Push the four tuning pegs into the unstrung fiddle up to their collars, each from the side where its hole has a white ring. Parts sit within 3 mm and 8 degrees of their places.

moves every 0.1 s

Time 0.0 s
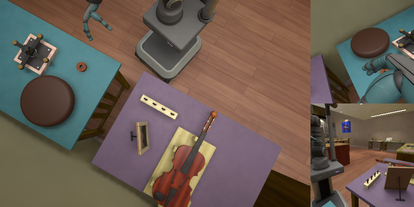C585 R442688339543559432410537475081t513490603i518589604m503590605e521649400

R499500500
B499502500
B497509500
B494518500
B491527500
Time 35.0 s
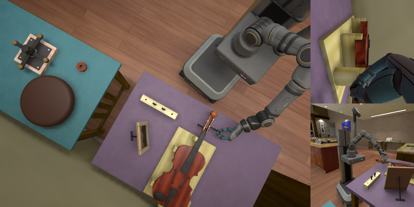C585 R578748236430569518453475415001t514533604i518545605m508547605e641671310

R493499500520500489500
R493499500520500489500
R493499501520500489500
R494499501517500490500
R494500502512500493500
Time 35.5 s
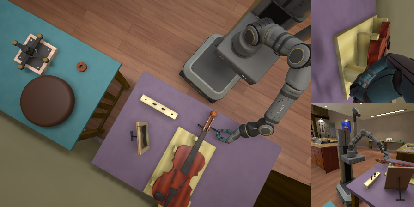C585 R578748236439571535451501413001t515532604i518545605m508546604e631669308

hold
hold
hold
hold
hold
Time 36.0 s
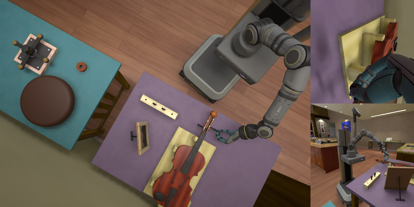C585 R578748236443571540452510413001t515532604i518545605m508546604e629669307

R494500503506501497500
R494501502512501494500
R493501502517501491500
R493501501520500489500
R494501501521500489500
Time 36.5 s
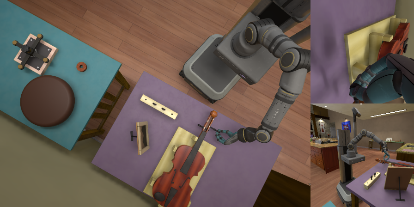C585 R578748236448569550453526415001t515532604i518545605m508546604e625671304

R494501502519500490500
R495501503508501496500
R495500504496501502500
R496499505486501508500
R496499506480500511500
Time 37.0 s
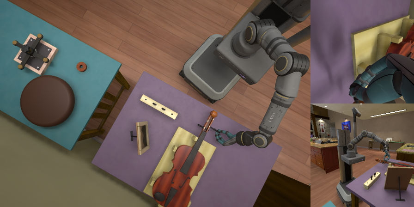C585 R578748236452567557455536419001t516532604i518545605m508546604e623673302

R497499506478500512500
R497499506477500513500
R497500506477500513500
R497500506478501512500
R497500505484500509500
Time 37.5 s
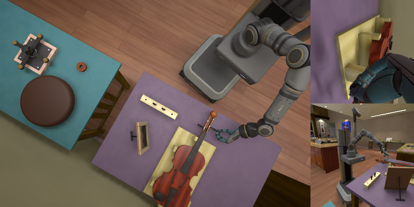C585 R578748236440571536452504413001t515532604i518545605m508546604e632669308

hold
hold
hold
hold
hold
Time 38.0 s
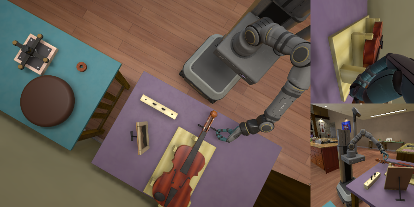C585 R578748236436571528452491413001t515532604i518545605m508546604e635669309

R495500503500501500500t504519491i499489495m500501499
Rt511486500i500509501m502509499
Rt513469501i499513502m503511500
Rt512461500i499520503m505518504
Rt512465497i500520502m503519504
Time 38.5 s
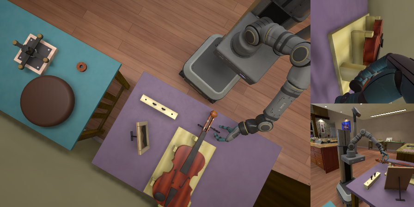C585 R576748237436571529451491413036t526509606i518557608m510558605e635669309

R500500500t512474493i500520500m499520503
Rt513480490i500511499m496521501
Rt515487490i500509499m495521499
Rt515493491i500509498m496521497
Rt513498493i500509498m497521494
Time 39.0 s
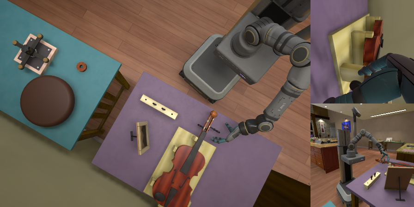C585 R577748237436571529451491413081t549480593i519577608m506592607e635669309

Rt513500494i500509498m498520493
Rt511501495i500509498m498520491
Rt510501495i501509498m499519489
Rt512501491i501508497m499517487
Rt514501490i501508497m500513489
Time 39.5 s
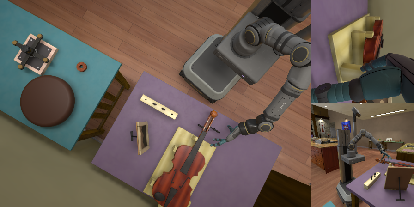C585 R577748237436571529451491413081t566482584i520586605m504622592e635669309

Rt513501490i500508497m500509492
Rt510502492i500508497
R498499501t510500488i500508496
Rt511500487i501508496
Rt510502487i501508495
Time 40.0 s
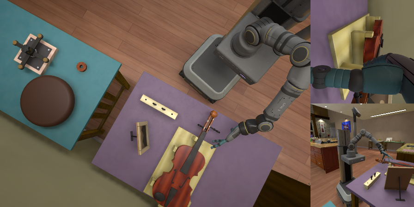C585 R577748237436571529451491413081t584489570i520596601m504629586e635669309

Rt508503490
Rt508503488i501508495
Rt507504489i501508495
Rt507505487
R499500500501499500500t507505486i501507495
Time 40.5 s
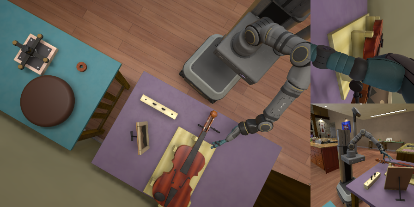C585 R576748237436571529451491413081t595494555i521603597m504629586e635669309

R498501500502498501500t506505487i501507494
R497502499506495503500t505505488i501507494
R495504499510491505500t504504485i500507495
R494505499513487506500t503503485i500507494
R492506499516485507500i500507494
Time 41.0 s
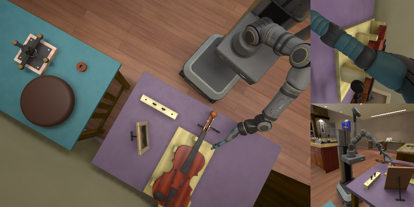C585 R575749237431566529459497409081t603505536i521611591m504629586e635669308

R492507499517484507500i501507493
R491507499518484508500i501507492
R491507499518483508500
R491507499518483508500i501505494
R491507499518483508500
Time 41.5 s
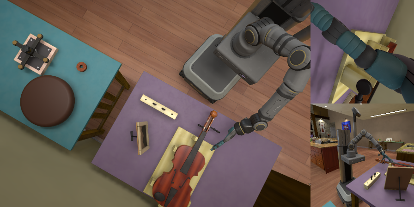C585 R572751236417550526480518404081t603506530i522619584m504629586e634671307

R491507499518484508500
R491507499518484508500
R491507499518483508500
R491507500518483508500
R490507500517484508500
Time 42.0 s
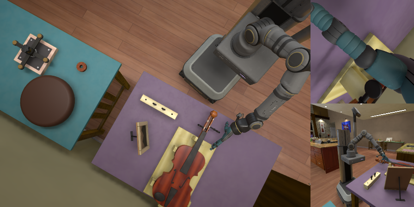C585 R568754235408535517498540408081t603506530i523620582m504629586e633672305

R489506502515486507500
R488504503511489505500
R488503505508493503500
R487501506
R487500507
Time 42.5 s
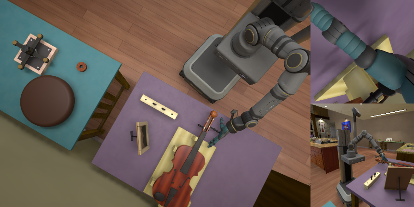C585 R564755236404528510506552415081t603506530i523620582m504629586e632673304

R487500508
R487499509
R486499510
R483499511e502500500
R479499513
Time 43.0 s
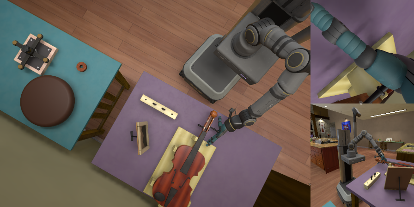C585 R562755238404527510506553415081t603506530i523621582m504629586e632672304

R475499514
R472498514
R472498514
R473499513
R475499512
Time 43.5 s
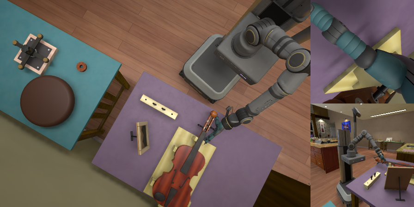C585 R558755240404527510506553415081t603506530i523621582m504629586e632672304

R473498513
R472498513
R497500502500500500500 B500500500
hold
hold
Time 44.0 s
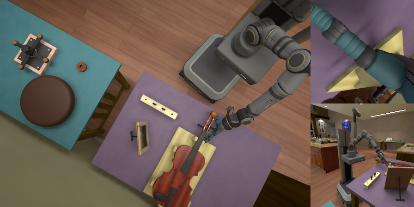C585 R559755241404526513504555417081t603506530i523621582m504629586e633673304

hold
hold
R495500500
R496499500
R497499500
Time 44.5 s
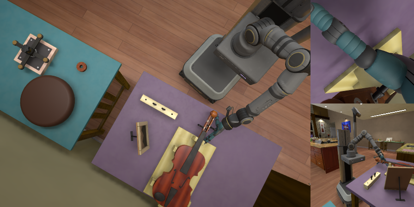C585 R559755241404526511505555416081t603506530i523621582m504629586e633673304

R498499500
R499499499
hold
R501497498498500499500
R503495496497501498500
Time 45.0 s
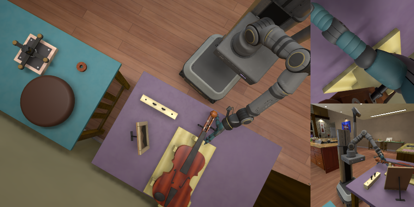C585 R559755240404526510506554416081t603506530i523621582m504629586e633673304

R504485495494504496500
R505474494491507495500
R504461495488511494500
R502451497486513493500
R500445498485515492500
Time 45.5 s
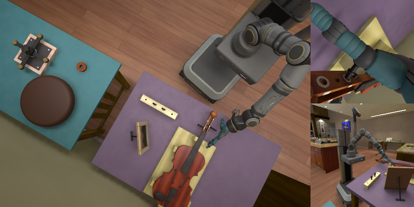C585 R561743238408535517499542409081t603506530i523621582m504629586e630667309

R499444499486515492500
R498452500488514493500
R498463500491511495500
R498476500494507497500
hold
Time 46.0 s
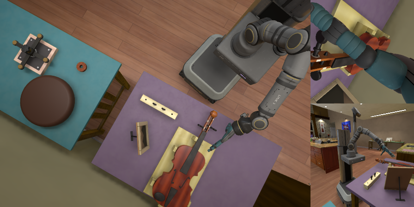C585 R561728238414544525488530405081t603506530i523621582m504629586e626660316

hold
R499498501
hold
hold
R500510500502498501500
R500521500505494503500
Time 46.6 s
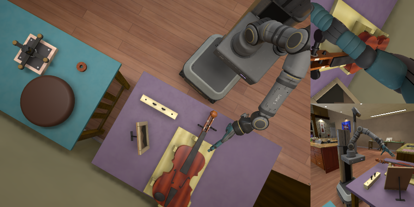C585 R561728238414544525488530405081t603506530i523621582m504629586e625660317

R501538500510490505500
R502551500513486507500
R502560501515484508500
R502562502516483508500
R499554503514486507500
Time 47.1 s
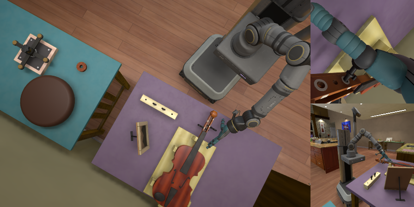C585 R561745238407533516499543410081t603506530i523621582m504629586e630667308

R496541504511489505500
R492525506
R490512507
R489504507
R490500507
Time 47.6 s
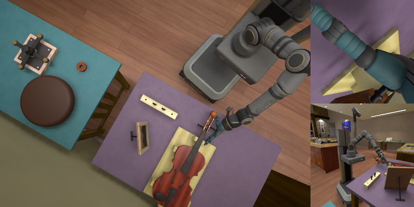C585 R559755239404528510506552415081t603506530i522621581m504629586e633673304

R491498506
R492497506
R492496506500500500500
R492496506
hold
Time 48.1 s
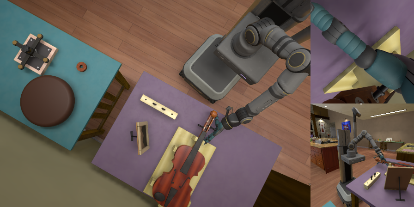C585 R558755240404527510506552415081t603506530i523621581m504629586e633673304

hold
hold
hold
R491498503
R489498504
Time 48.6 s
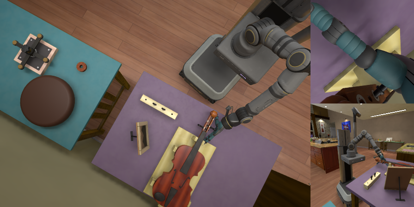C585 R558755241404527510506552415081t603506530i523621581m504629586e633672304

R488497506
R486497507
R486496507
R485496507
R485496507
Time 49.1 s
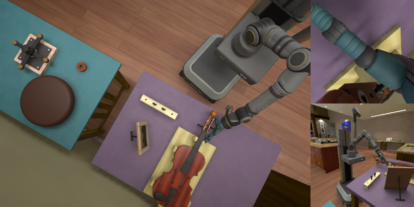C585 R558754241404527510506553415081t603506530i523621581m504629586e633672305

R485496507
hold
R487496506
hold
hold
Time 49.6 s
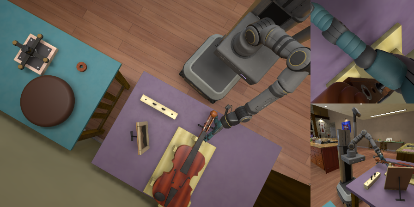C585 R557753242404527511505553415081t603506530i523621581m504629586e633672305

hold
hold
R487498505
R485499506
R483499506
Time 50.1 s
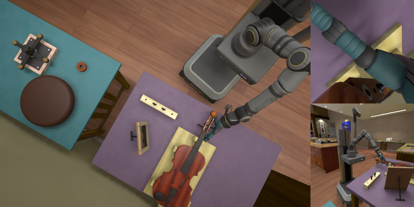C585 R557754242404527510505552415081t603506530i523621581m504629586e633672305

R482499506
hold
hold
hold
hold
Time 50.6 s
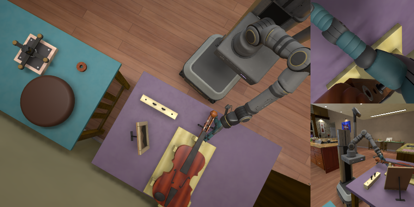C585 R557754242404527510506553415081t603506530i523621581m504629586e633672305

R494500500
R505499495
R510492490496502498500
R513482487494504497500
R511465488490509495500
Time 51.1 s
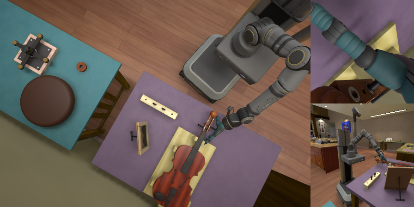C585 R559751240405529513503549413081t603506530i523621581m504629586e632671306

R508452492487513493500
R503443496485516492500
R500441498485516492500
R499449499487514493500
R499460500490511495500
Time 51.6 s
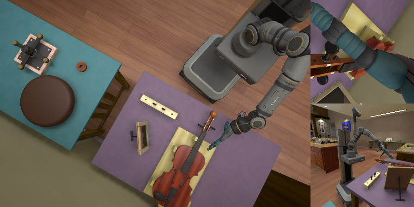C585 R561733239411540523491534406081t603506530i523621581m504629586e627662314

R499475501
R499487501497504498500
hold
hold
hold
hold
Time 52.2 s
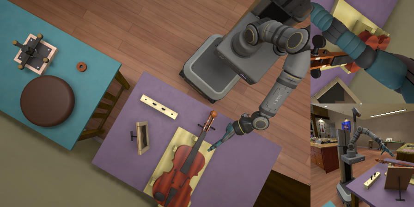C585 R561727239414544526486530405081t603506530i523621581m504629586e626660317

R493501502499501499500t491490526i496477518m499461519
R486503505498502498500t473485550i495458524m499450519
R472505511497505496500t449488563i496460520m500455514
R459508517496507495500t427500552
R448510521495509493500t431509530i499486501m500490500
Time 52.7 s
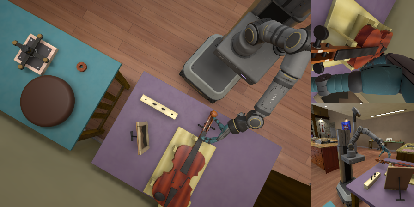C585 R556728240416546528484528405079t571491584i518582605m503582605e624660316

R441512524494511492500i500487500m500489500
R438514527493511493500t478510502i500487500m500488500
R437516528492511494500t493509500i500488500m500488500
R437517530491511495500t498508500i500495500m500490500
R438518531490511495500t500509500i500495500m500495500
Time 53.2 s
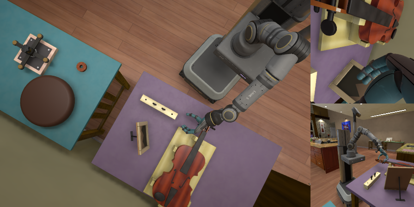C585 R532734251426557535472521406045t513506604i518563605m503564605e615662313

R438518532489511496500t500511500m500496500
R440519532489511496500t500503500
R441519534488511497500t501514498i499489498m500493498
R444520535487511497500t500502500i500499500m500499500
R450521534488510498500t500506500i500497500m500499500
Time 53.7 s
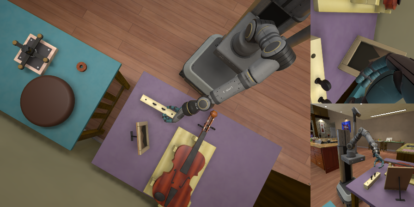C585 R509742263434566536459509409025t513519604i517555604m504558604e606668308

R458521530489509499500t499499501i500505501m500503501
R470518522492506500500
R481514515495504500500t500499500
R490508508
hold
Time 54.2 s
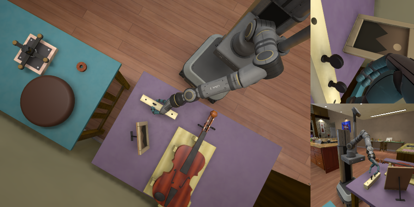C585 R498749272438571535451500413030t513518605i517560605m504560605e602675303

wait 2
R499500500
hold
R499502500t500503500i500497500m500497500
R499509500t500506500i500495500m500495500
R499517500m500495500
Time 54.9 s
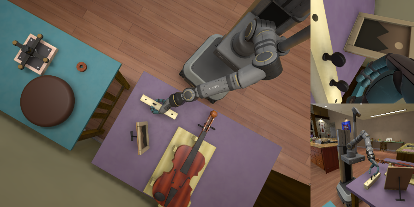C585 R497750272438571535451500413026t513520604i517558605m504558605e602676302

R500520500t500505500i500495500m500495500
R500518500t500504500i500495500m500495500
R500511501t500504500i500495500m500495500
Rt500504500i500495500m500495500
R500502500t500504500i500495500m500495500
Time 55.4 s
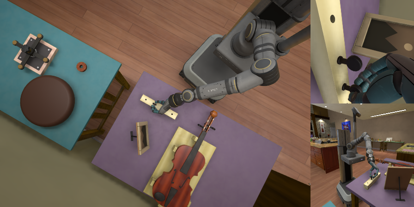C585 R497756272438571535451500413012t513527605i517551605m504551605e603682298

Rt500504500i500495500m500495500
Rt500505500i500494500m500495500
Rt500505500i500494500m500495500
Rt500506498i500495498m500498499
Rt502521491i499487493m500494496
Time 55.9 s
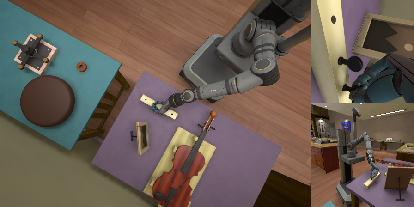C585 R498756272438570535451500413004t513529605i517546606m503546606e603682297

Rt504533481i498479487m501490493
Rt505536478i498477486m501488493
Rt505534479i499476486m501487493
Rt505533480
hold
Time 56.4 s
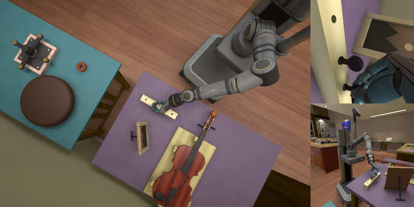C585 R497756272438570535451500413001t513532604i518545605m502546605e603682297

hold
Rt506533480
hold
Rm503489494
Rt504534480
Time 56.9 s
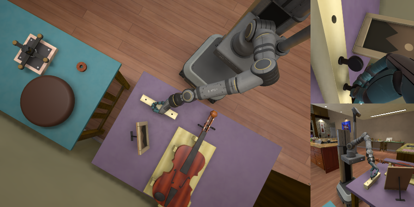C585 R498756272438570535451500413000t514532604i517545605m501544604e603682297

hold
Rt503534480
hold
hold
hold
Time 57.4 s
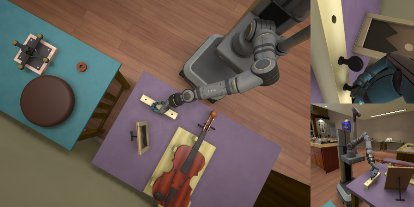C585 R498756272438570535451500413000t513532604i517546605m501544605e603682297

R499495500
R499489500
R499478500
R501469501499500499500
R506464502499501497500
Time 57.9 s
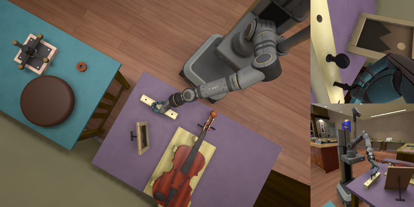C585 R498751272438571535451500413000t513532604i517546605m501544605e602677301

R514462502499503494500
R526465503498505489500
R538469504497507484500
R547473504496508481500
R551477504495508478500
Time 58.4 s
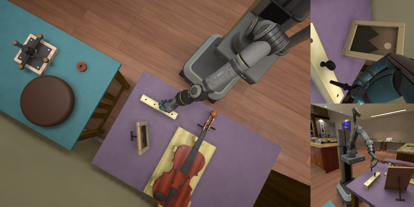C585 R510739273454581536445506417000t513532604i517546605m501544605e598661321

R548482502494507477500
R541486499491505477500
R531491495489502477500
R523494492486499478500
R517497490484498479500
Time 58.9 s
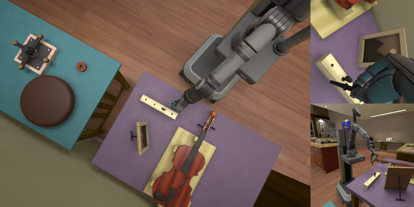C585 R524735273479594528443512418000t513532604i517546605m501544605e598656332

R514497489483497479500
R512498489483498480500
R511498489482497480500
R511498489482497480500
R511498489482497480500
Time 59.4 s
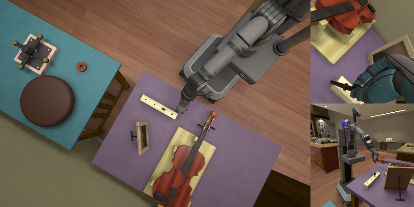C585 R530734267507600504450507414000t513532604i517546605m501544605e593656337

R512499489482497480500
R513501490482497481500
R514505491480497483500
R515509493479497485500
R516514495477497487500
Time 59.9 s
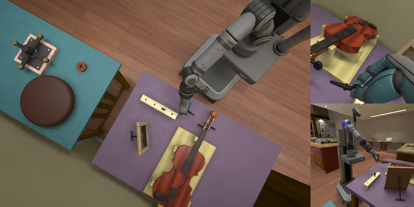C585 R537736263530593480454496411000t513532604i517546605m501544605e586659342

R516516497477497489500
R517518498476497490500
R517519498476497490500
R517520498476497491500e467526523
R517519497476498491500
